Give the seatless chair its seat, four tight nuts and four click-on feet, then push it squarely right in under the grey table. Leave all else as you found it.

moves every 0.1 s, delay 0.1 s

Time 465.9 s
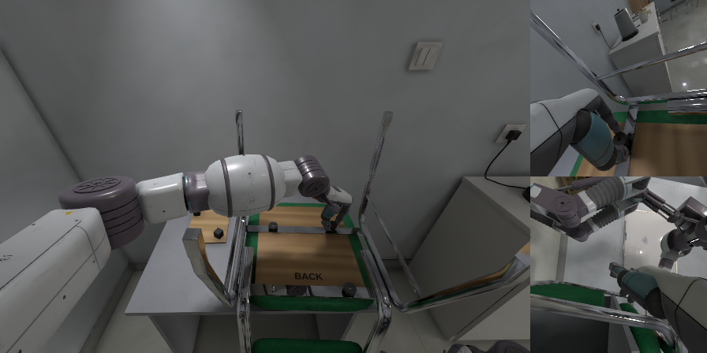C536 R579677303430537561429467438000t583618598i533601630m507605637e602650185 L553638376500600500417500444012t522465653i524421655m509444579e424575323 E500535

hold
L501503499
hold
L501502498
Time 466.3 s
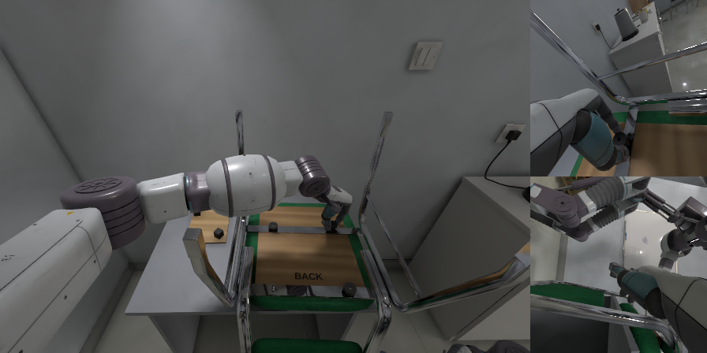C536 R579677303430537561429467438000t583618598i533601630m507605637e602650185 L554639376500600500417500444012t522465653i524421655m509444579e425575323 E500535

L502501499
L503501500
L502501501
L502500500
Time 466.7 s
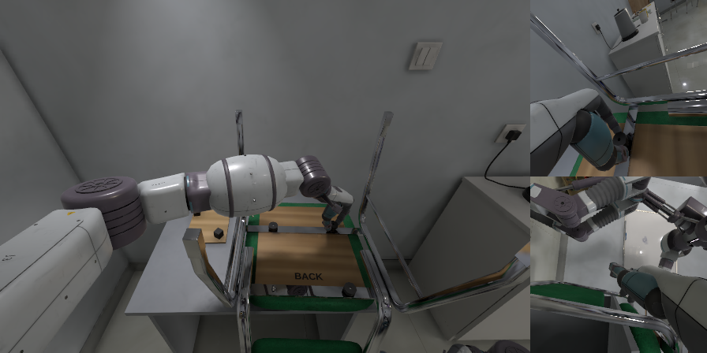C536 R579677303430537561429467438000t583618598i533601630m507605637e602650185 L554638376500600500417500444012t522465653i524421655m509444579e425575323 E500535

L500500500
L499501500
L499502500
L500503500
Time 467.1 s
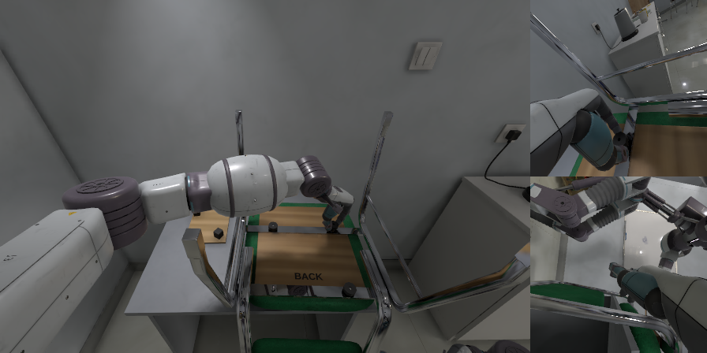C536 R579677303430537561429467438000t583618598i533601630m507605637e602650185 L554639376500600500417500445012t522465653i524421655m509444579e425575323 E500535

L500503500
L500503500
L500503500
L500503499
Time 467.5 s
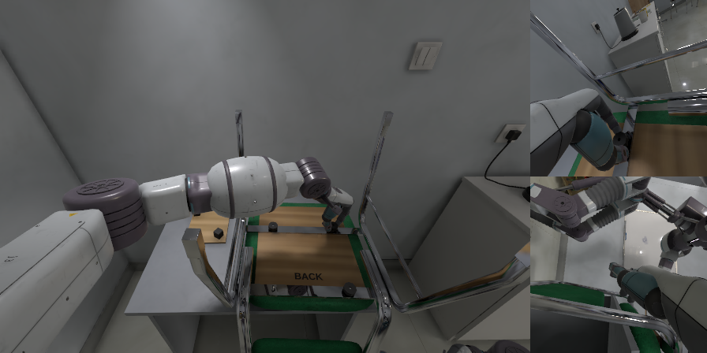C536 R579677303430537561429467438000t583618598i533601630m507605637e602650185 L554640376500600500417500445012t522465653i524421655m509444579e425576323 E500535

L500503500
L500504500
L500504500
L500504499
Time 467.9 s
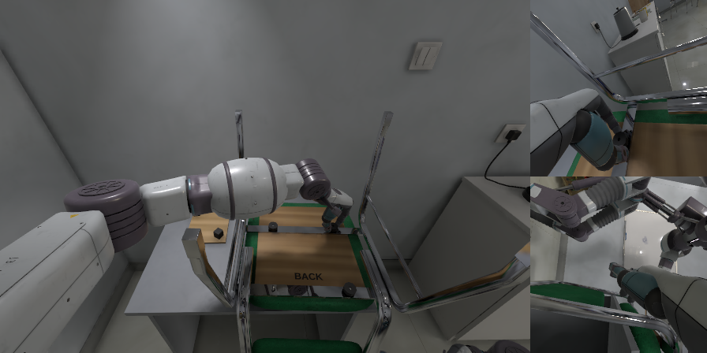C536 R579677303430537561429467438000t583618598i533601630m507605637e602650185 L554641376500600500417500445012t522465653i524421655m509444579e426577323 E500535

hold
L500505500
hold
L500504500
L500503500
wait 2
L500500500
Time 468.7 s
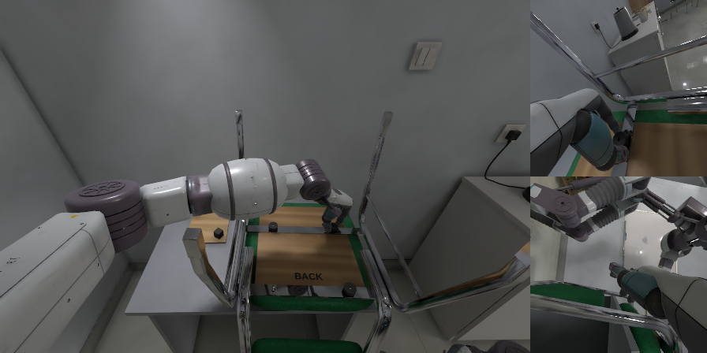C536 R579677303430537561429467438000t583618598i533601630m507605637e602650185 L555641376500600500417500445012t522465653i523421655m509444579e426577323 E500535

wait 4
Lt502486497i502513497m500500501
Lt500499499i500501499m500500502
Lt500505500i500495500m500500503
Lm500500503
Lm500500503
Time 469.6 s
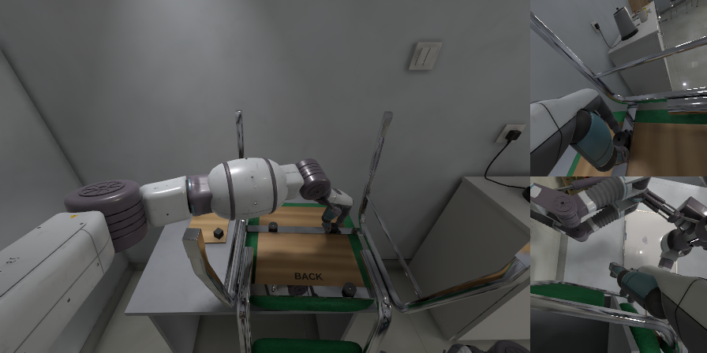C536 R579677303430537561429467438000t583618598i533601630m507605637e602650185 L555641376500600500417500445014t522466653i523419655m509444580e426577323 E500535

Lm500500503
hold
Lt500497500i500504500m500500502
Lt501489498i501511498
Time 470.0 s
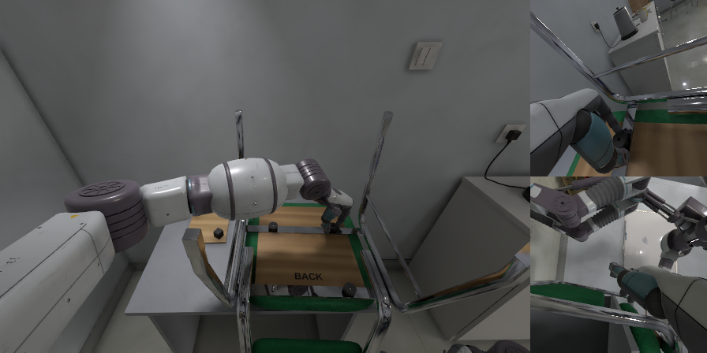C536 R579677303430537561429467438000t583618598i533601630m507605637e602650185 L555641376500600500417500445019t522470653i524416655m509444585e426577323 E500535

Lt502482497i502517497
Lt498482496i503518495m500500501
hold
Lt497483496i503517495m500500501
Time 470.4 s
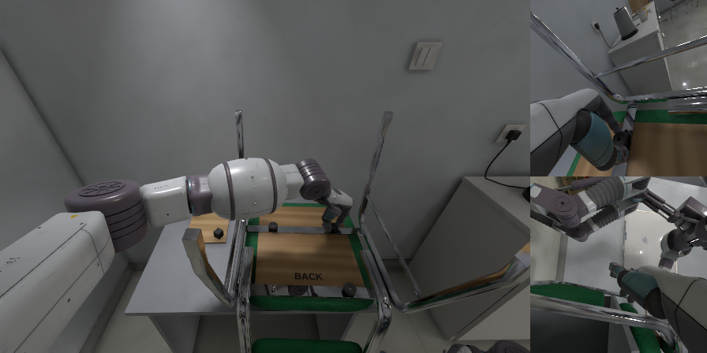C536 R579677303430537561429467438000t583618598i533601630m507605637e602650185 L555641376500600500417500445012t521465653i524421655m509444586e426577323 E500535

Lt498482496i504517495
Lt498481496i505518495
Lt498480496i505519495
Lt499479497i503519495
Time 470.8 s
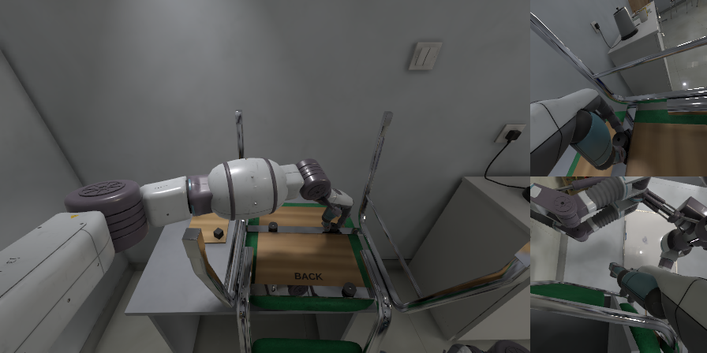C536 R579677303430537561429467438000t583618598i533601630m507605637e602650185 L555641376500600500417500444010t514463653i530422655m509444587e426577323 E500535

Lt500479497i501519495m500500501
L500501501t503479497i499519494
Lt496495499i504504499
Lt496498500i504501500
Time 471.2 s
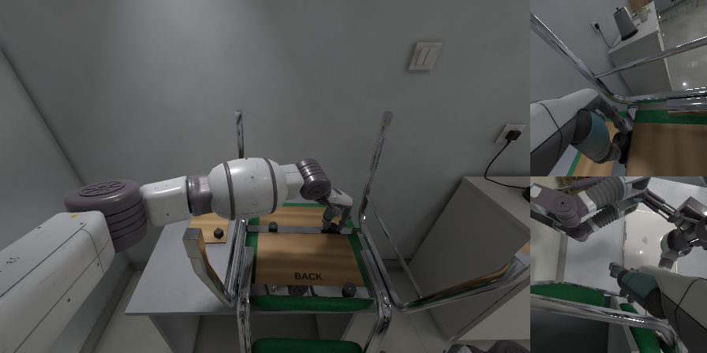C536 R579677303430537561429467438000t583618598i533601630m507605637e602650185 L555641376500600500417500444003t506459654i538427655m509444587e426577323 E500535

Lt495500500i504499500
Lt498502500i501497500
Lt505507500i495493500
Lt513510500i488491500
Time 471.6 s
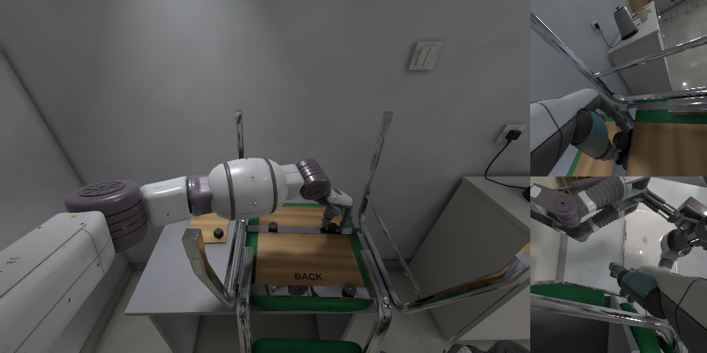C536 R579677303430537561429467438000t583618598i533601630m507605637e602650185 L555641376500600500417500444004t502459653i542425655m509444587e426577323 E500535

Lt517509500i484492500
Lt514504499i488497499
Lt508495498i494506498
Lt504486497i499514497
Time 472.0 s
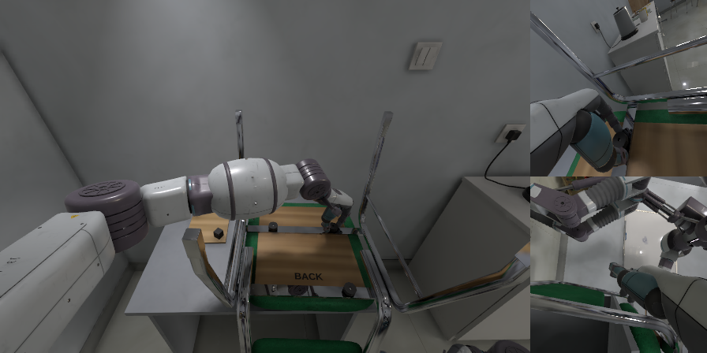C536 R579677303430537561429467438000t583618598i533601630m507605637e602650185 L555641376500600500417500445017t520468653i525417655m509444587e426577323 E500535

Lt502482496i501517496
Lt499483497i503517496
Lt498483496
Lt497482496i504517495
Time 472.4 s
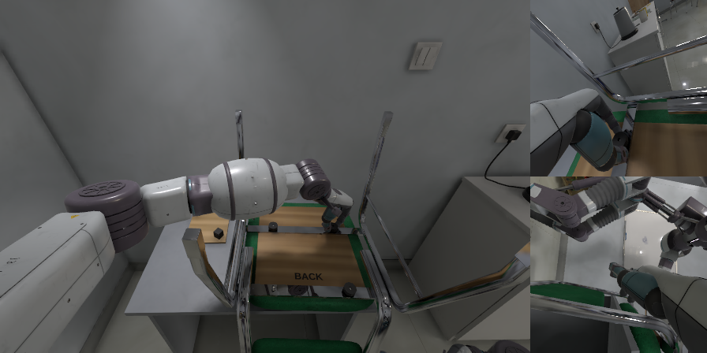C536 R579677303430537561429467438000t583618598i533601630m507605637e602650185 L555641376500600500417500445012t520465653i524421655m509444587e426577323 E500535

Lt498481496i505518495
Lt498480496i505518495
Lt499479497i504519495
Lt500478497i502519495
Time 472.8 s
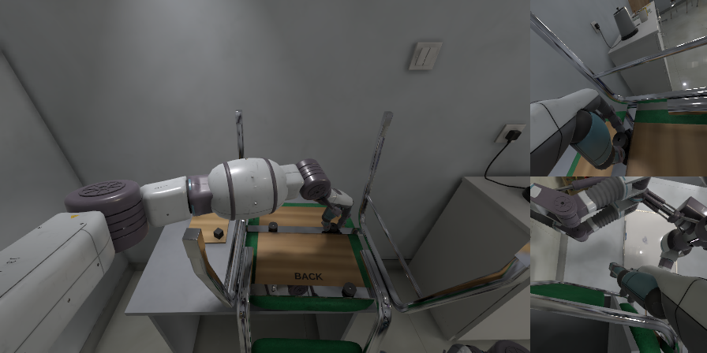C536 R579677303430537561429467438000t583618598i533601630m507605637e602650185 L555641376500600500417500444009t513463653i532423655m509444587e426577323 E500535

Li500519495
Lt504479497i497519494
Lt497497499i503503499
Lt495500500i504500500
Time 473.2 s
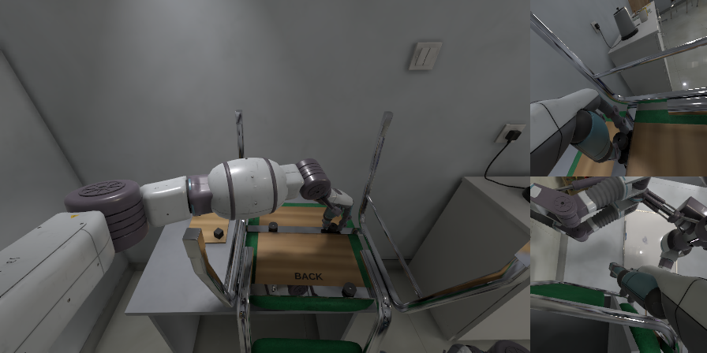C536 R579677303430537561429467438000t583618598i533601630m507605637e602650185 L555641376500600500417500444002t505458654i539427655m509444587e426577323 E500535

Li503498500
Lt502505500i498495500
Lt511508500i491491500
Lt517510500i485491500
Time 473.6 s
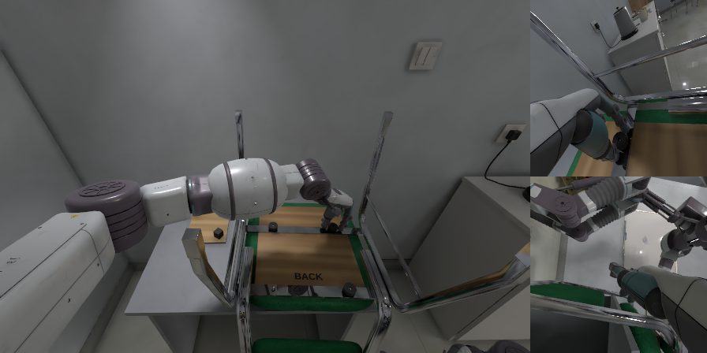C536 R579677303430537561429467438000t583618598i533601630m507605637e602650185 L555641376500600500417500444006t504461654i540424655m509444587e426577323 E500535

Lt515507499i485494499
Lt510499499i491502499
Lt505489498i497511498
Lt503483497i501517497
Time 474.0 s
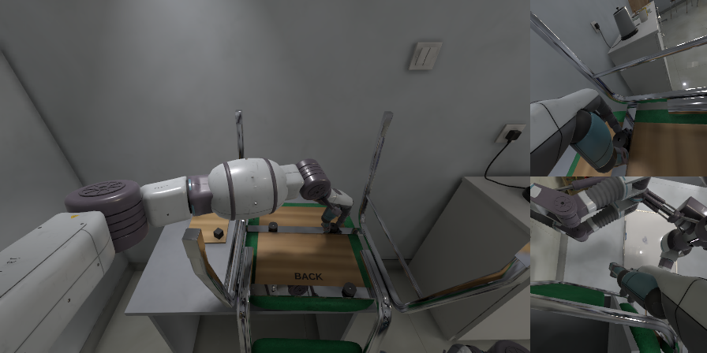C536 R579677303430537561429467438000t583618598i533601630m507605637e602650185 L555641376500600500417500445016t521467653i524418654m509444587e426577323 E500535

Lt499482496i502518496
Li503517495
Lt498482496i504518495
Lt498481496i505518495
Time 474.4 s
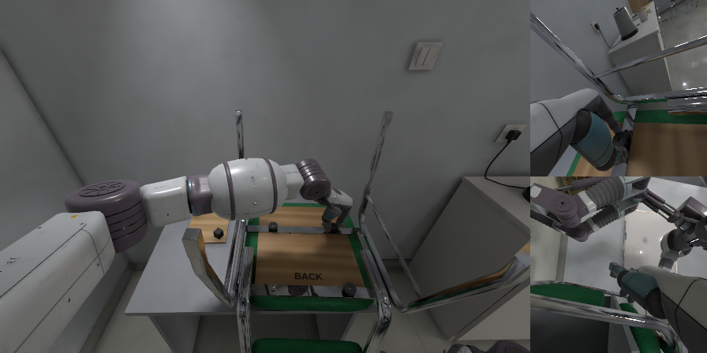C536 R579677303430537561429467438000t583618598i533601630m507605637e602650185 L555641376500600500417500445013t519465653i524421655m509444587e426577323 E500535

Lt497480496i505518495
Lt498479496i504519494
Lt499478496i503520494
Lt501478496i501520494
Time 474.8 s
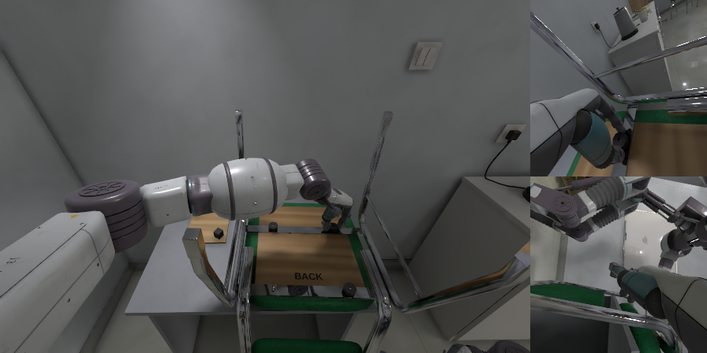C536 R579677303430537561429467438000t583618598i533601630m507605637e602650185 L555641376500600500417500444010t512463654i533422655m509444587e426577323 E500535

Lt503478497i499520494
Lt497495500i503504500
Lt497499500i504500500
Lt497502500i504498500
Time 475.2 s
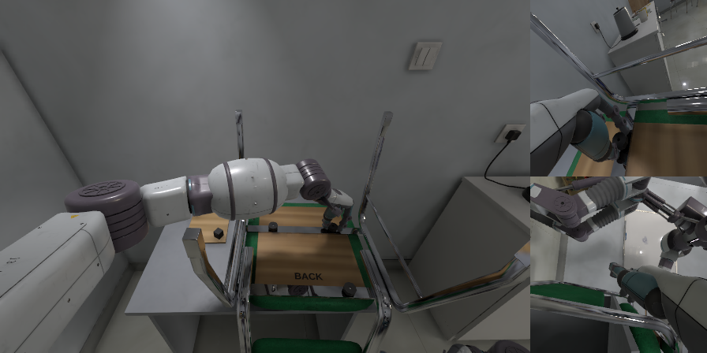C536 R579677303430537561429467438000t583618598i533601630m507605637e602650185 L555641376500600500417500444001t503458653i540428655m509444587e426577323 E500535

Lt500504500i500496500
Lt506508500i493493500
Lt514509500i486491500
Lt517508500i484493500
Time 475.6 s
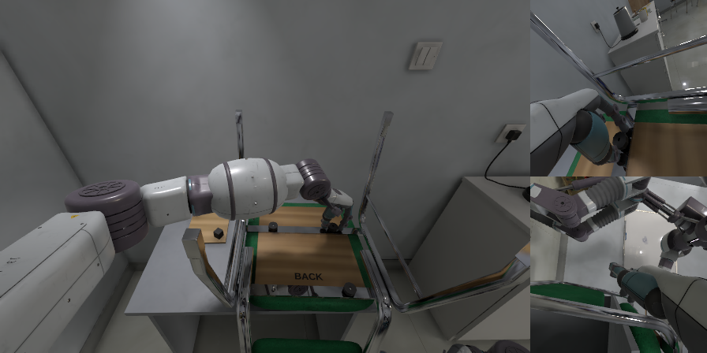C536 R579677303430537561429467438000t583618598i533601630m507605637e602650185 L555641376500600500417500445010t506463653i538422655m509444587e426577323 E500535

Lt513502499i489498499
Lt507493498i495508498
Lt504484497i500515497
Lt503482496i502517496
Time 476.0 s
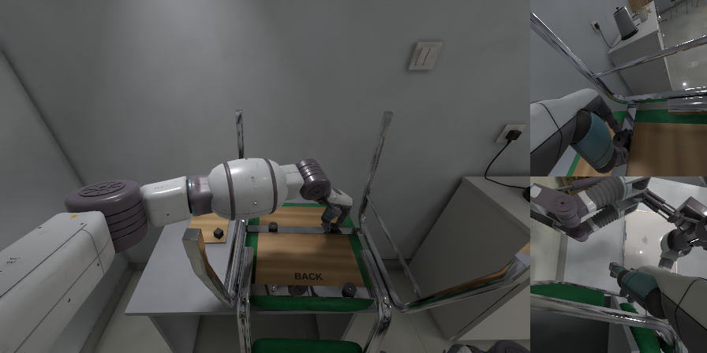C536 R579677303430537561429467438000t583618598i533601630m507605637e602650185 L555641376500600500417500445014t521466653i524420654m509444587e426577323 E500535

Lt499483497i503517496
Lt497482496
Li504517495
Lt498481496i504518495
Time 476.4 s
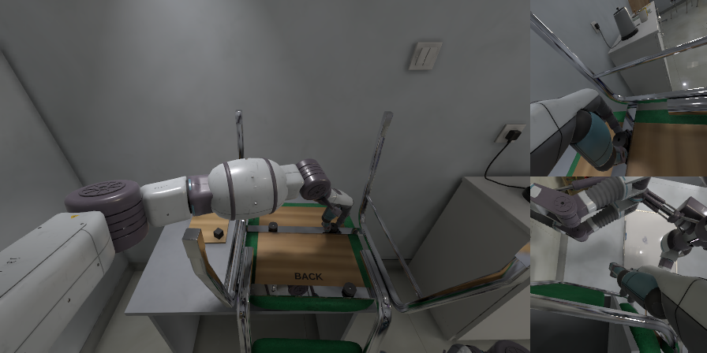C536 R579677303430537561429467438000t583618598i533601630m507605637e602650185 L555641376500600500417500444012t517465653i525421655m509444587e426577323 E500535

Lt499480496i505518494
Lt500479497i504519495
Lt502479497i502519495
Lt503479498i499518495
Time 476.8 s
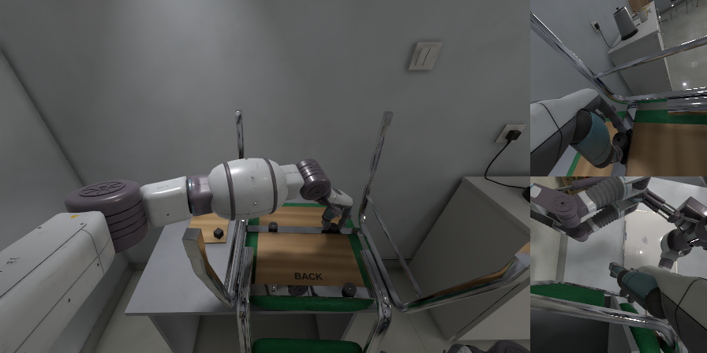C536 R579677303430537561429467438000t583618598i533601630m507605637e602650185 L555641376500600500417500444006t509461653i535425655m509444587e426577323 E500535

Li497518494
Lt496498500i503501500
Lt496502500i505498500
Lt498503500i503496500
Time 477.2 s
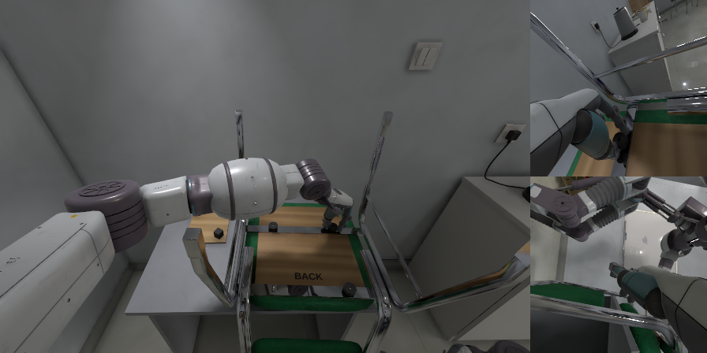C536 R579677303430537561429467438000t583618598i533601630m507605637e602650185 L555641376500600500417500444000t503457653i540428655m509444587e426577323 E500535

Lt504507500i497493500
Lt511509500i489491500
Lt516510500i484492500
Lt514505499i486496499
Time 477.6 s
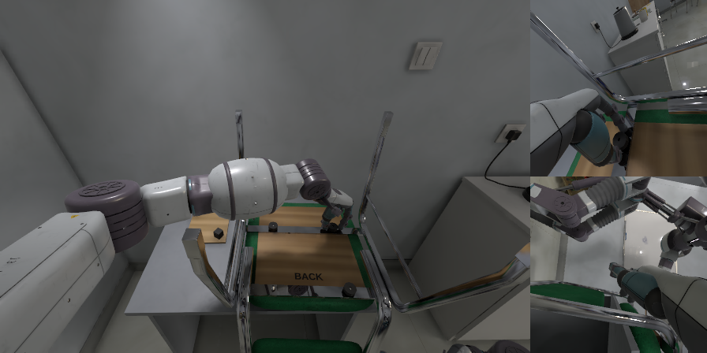C536 R579677303430537561429467438000t583618598i533601630m507605637e602650185 L555641376500600500417500444010t507463654i538421655m509444587e426577323 E500535

Lt509497499i492504499
Lt505487498i498513498
Lt503482497i501517497
Lt499483496i503517496
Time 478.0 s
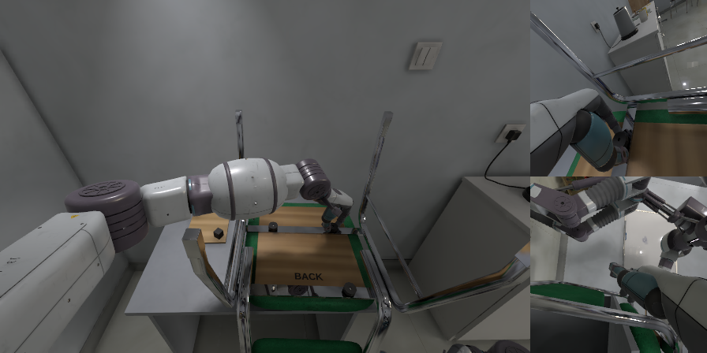C536 R579677303430537561429467438000t583618598i533601630m507605637e602650185 L555641376500600500417500445013t521466653i524420655m509444587e426577323 E500535

hold
Lt498482496i504517495
Lt498481496i505517495
Lt498480496i505518494
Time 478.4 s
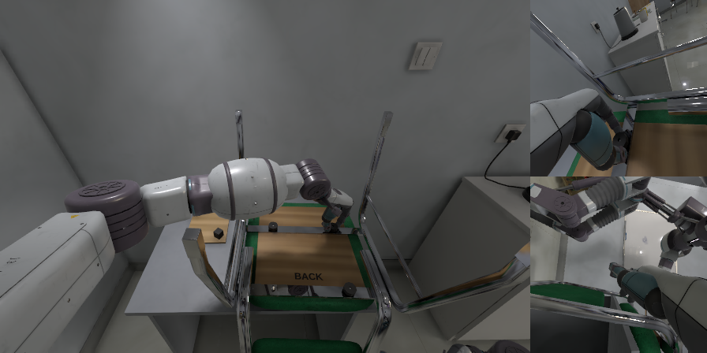C536 R579677303430537561429467438000t583618598i533601630m507605637e602650185 L555641376500600500417500444012t517465653i526421655m509444587e426577323 E500535

Lt498479496i504519494
Lt500479496i502519494
Lt502479497i500520495
Lt504479497i498519495
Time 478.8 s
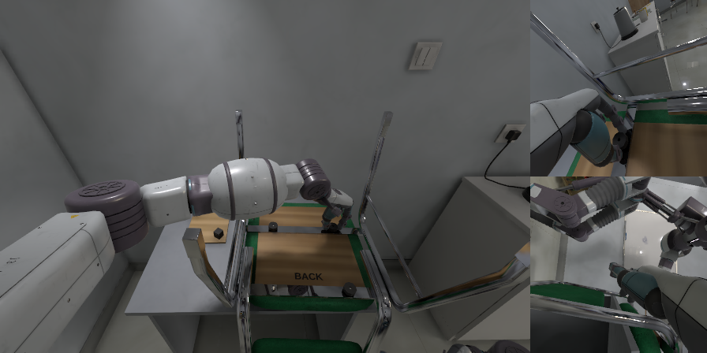C536 R579677303430537561429467438000t583618598i533601630m507605637e602650185 L555641376500600500417500444006t508460653i536425655m509444587e426577323 E500535

Lt496496500i503503500
Lt495499500i504500499
Lt496501500i504499499
Lt501504500i499496500
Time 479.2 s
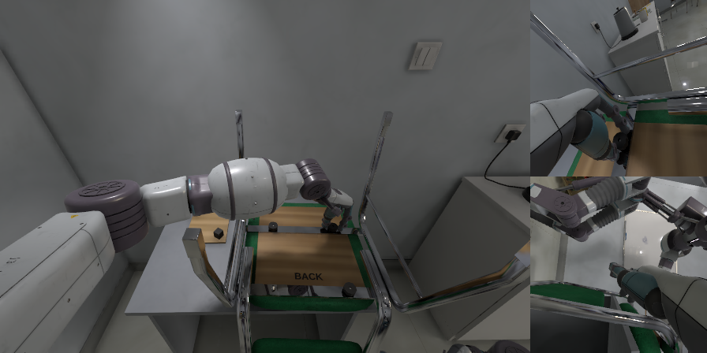C536 R579677303430537561429467438000t583618598i533601630m507605637e602650185 L555641376500600500417500444002t502458654i541427655m509444587e426577323 E500535

Lt509508500i493492500
Lt516510500i486491500
Lt517508500i485493500
Lt511501499i489500500
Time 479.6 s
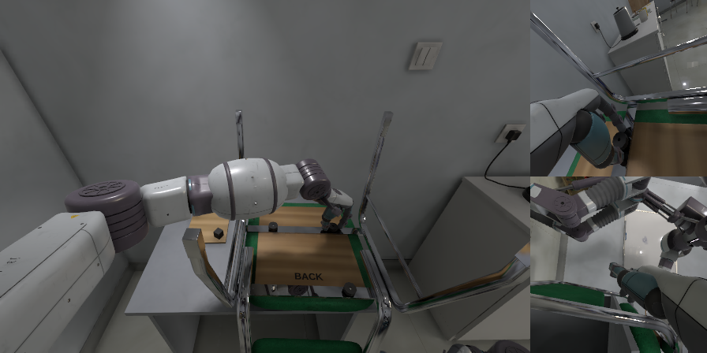C536 R579677303430537561429467438000t583618598i533601630m507605637e602650185 L555641376500600500417500445015t514467654i531418655m509444587e426577323 E500535

Lt506491498i496509498
Lt503483496i500517496
Lt499482496i502518495
L500500500i503517496
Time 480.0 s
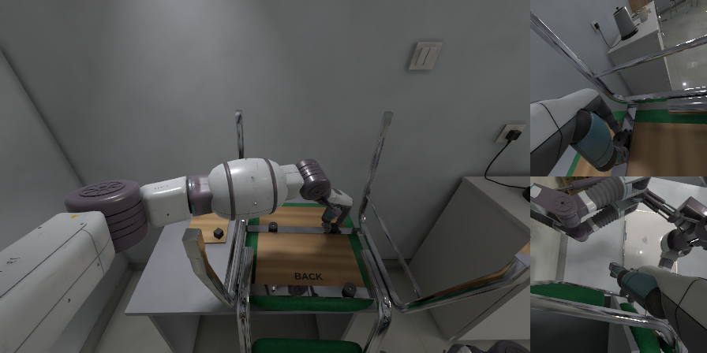C536 R579677303430537561429467438000t583618598i533601630m507605637e602650185 L555641376500600500417500445013t521466653i523420654m509444587e426577323 E500535

Lt498482496i504517495
Lt498481496i505518495
Lt497480496i505518495
Lt497479496i504519495
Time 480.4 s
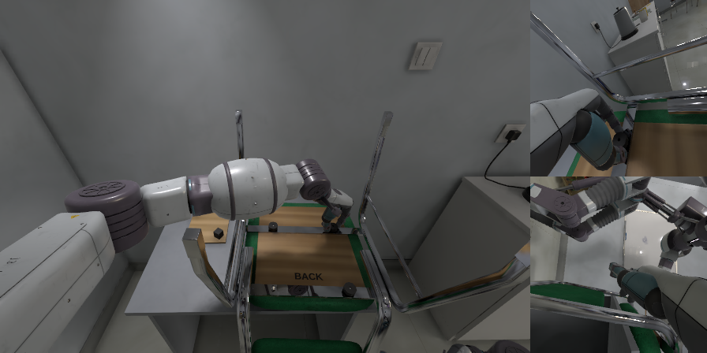C536 R579677303430537561429467438000t583618598i533601630m507605637e602650185 L555641376500600500417500444012t517465653i528421655m509444587e426577323 E500535

Lt499478496i503520494
Lt501478496i502520494
Lt503478497i500520494
Lt496495500i503505500
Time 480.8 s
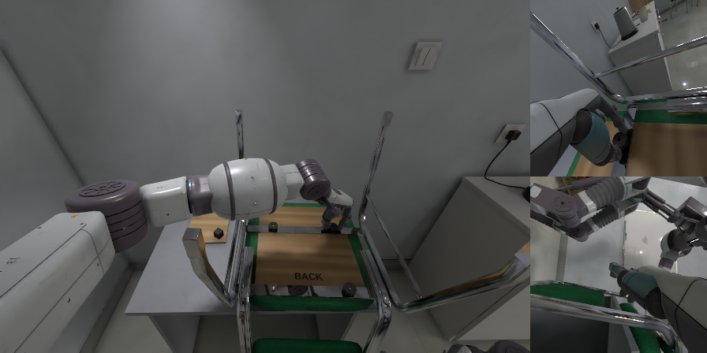C536 R579677303430537561429467438000t583618598i533601630m507605637e602650185 L555641376500600500417500444005t507460653i538426655m509444587e426577323 E500535

Lt496498500i502501500
Lt496501500i503499500
Lt499502500i501497500
Lt505507500i495493500
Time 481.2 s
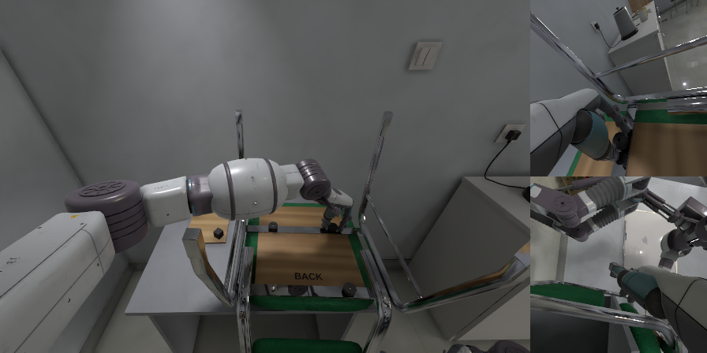C536 R579677303430537561429467438000t583618598i533601630m507605637e602650185 L555641376500600500417500444003t501459653i542427655m509444587e426577323 E500535

Lt514509500i488491500
Lt517509500i484492500
Lt514504499i488497499
Lt508495498i494506498
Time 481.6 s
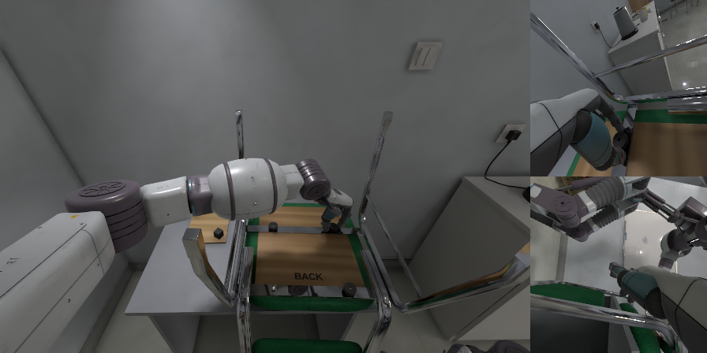C536 R579677303430537561429467438000t583618598i533601630m507605637e602650185 L555641376500600500417500445017t517468654i528417655m509444587e426577323 E500535

Lt504486497i499514497
Lt503481496i501518496
Lt499482497i502518496
Lt498482496i503517495
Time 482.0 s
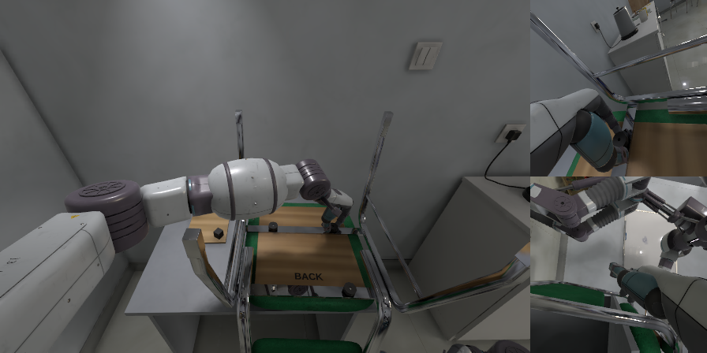C536 R579677303430537561429467438000t583618598i533601630m507605637e602650185 L555641376500600500417500445013t521466653i524420655m509444587e426577323 E500535

Lt498481496i505518495
Lt498480496i505518495
Lt499479496i505518495
Lt500479496i503519494
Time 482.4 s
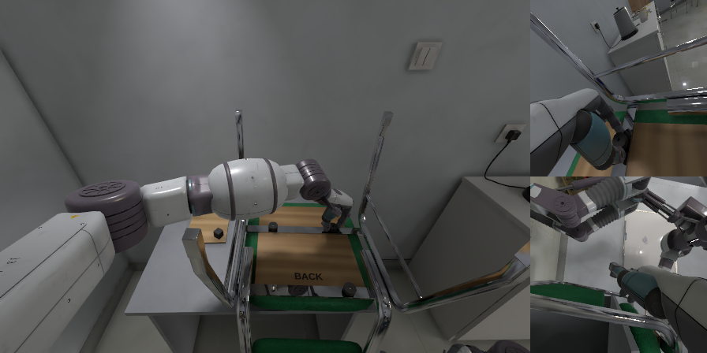C536 R579677303430537561429467438000t583618598i533601630m507605637e602650185 L555641376500600500417500444010t513464653i529422655m509444587e426577323 E500535

Lt502479497i502519495
Lt504479497i500519495
Lt505480498i498518495
Lt497498500i503502500
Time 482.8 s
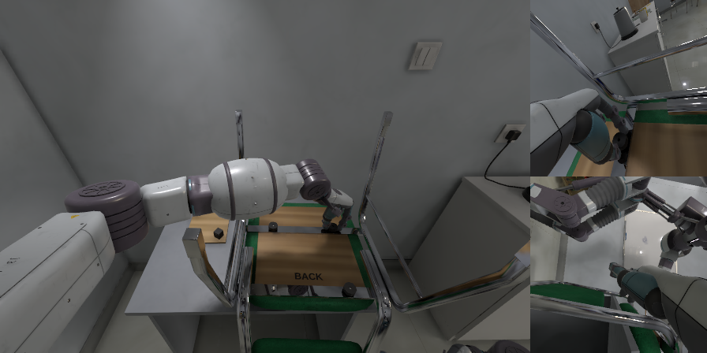C536 R579677303430537561429467438000t583618598i533601630m507605637e602650185 L555641376500600500417500444002t506458653i538428655m509444587e426577323 E500535

Lt496501500i504498500
Lt497502500i503497500
Lt502505500i498494500
Lt510509500i491491500
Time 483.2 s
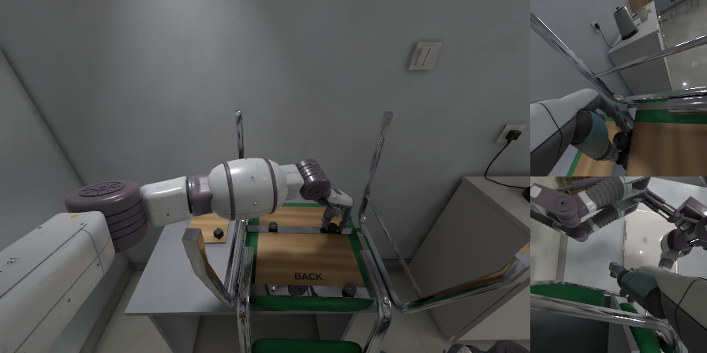C536 R579677303430537561429467438000t583618598i533601630m507605637e602650185 L554641376500600500417500444003t502458653i542427655m509444587e426577323 E500535

Lt516510500i485491500
Lt515508500i485494500
Lt510499499i491502499
Lt505489498i497511498
